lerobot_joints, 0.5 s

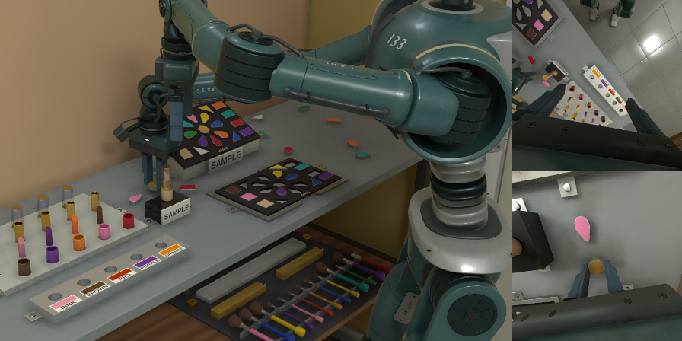R joints 56 26 -53 53 -125 86 -39, 583 -269 865, 0 1 -100, 84 -54 0, 27. L joints 102 14 -92 82 -78 92 -112, 481 17 1125, 0 0 -100, 0 100 0, 110. Torso joints 479. Base. Camera 283 1395 1672, 4 -91 -42, -100 -6 3
{"right_j1.pos": 56.0, "right_j2.pos": 25.8, "right_j3.pos": -53.3, "right_j4.pos": 53.0, "right_j5.pos": -125.2, "right_j6.pos": 86.1, "right_j7.pos": -39.0, "right_grip.pos": 24, "left_j1.pos": 102.1, "left_j2.pos": 14.3, "left_j3.pos": -92.3, "left_j4.pos": 82.0, "left_j5.pos": -78.5, "left_j6.pos": 92.3, "left_j7.pos": -112.2, "left_grip.pos": 100, "t1.pos": 478.5, "forward.pos": 0.0, "left.pos": 0.0, "turn_left.pos": 0.0}

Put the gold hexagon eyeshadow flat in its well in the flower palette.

{"right_j1.pos": 49.1, "right_j2.pos": 38.8, "right_j3.pos": -52.2, "right_j4.pos": 78.1, "right_j5.pos": -121.6, "right_j6.pos": 91.4, "right_j7.pos": -35.5, "right_grip.pos": 22, "left_j1.pos": 102.1, "left_j2.pos": 14.4, "left_j3.pos": -92.3, "left_j4.pos": 82.1, "left_j5.pos": -78.5, "left_j6.pos": 92.3, "left_j7.pos": -112.2, "left_grip.pos": 100, "t1.pos": 478.5, "forward.pos": -0.1, "left.pos": 0.0, "turn_left.pos": 0.0}
